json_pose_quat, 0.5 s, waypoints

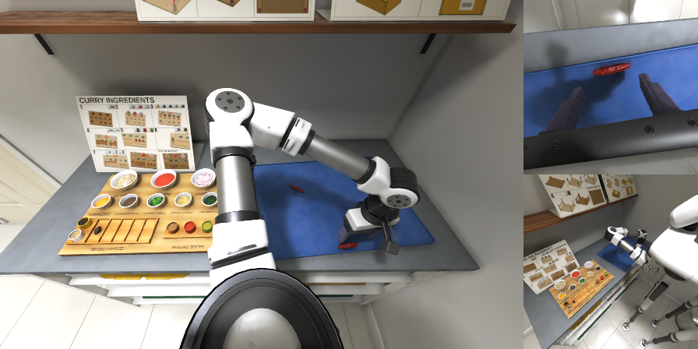R 481 -271 74, 0 0 -100, -16 99 0, 76. Base. Head 0 48. Camera 249 0 593, 67 0 -74, 0 -100 0
{"arm": {"position": [0.481, -0.271, 0.074], "rotation": [0.002, -0.078, 0.997, 0.000], "gripper": 0.076}, "base": [0.000, 0.000, 0.000], "head": [0.000, 0.837]}

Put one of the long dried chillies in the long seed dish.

{"arm": {"position": [0.477, -0.269, 0.018], "rotation": [0.002, -0.087, 0.996, -0.001]}, "head": [-0.002, 0.837]}
